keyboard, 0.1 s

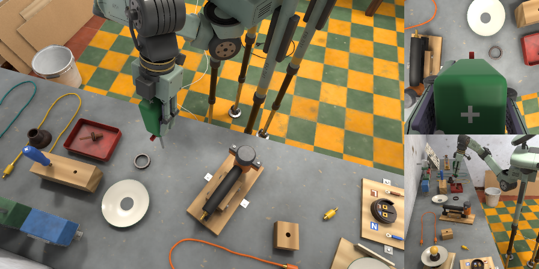R -100 503 303, -13 97 -21, -86 0 51, 42. Base. Camera 824, 0 89 47, 100 0 0

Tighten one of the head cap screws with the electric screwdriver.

> d28 r1 w3 e2 x9
